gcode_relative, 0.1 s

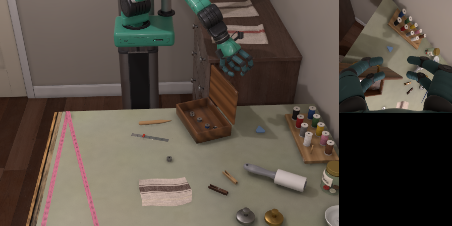R 663 408 242, 22 49 -84, 75 46 47, 46, tips 18 -31 131, 18 31 131, -18 31 131, -18 -31 131. Camera 2213 57 1162, -82 4 -58, 5 100 0

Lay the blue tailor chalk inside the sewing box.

G91 G1 X4.1 Y5.1 Z-3.7 A0.4 B0.7 C-4.3 S46.5
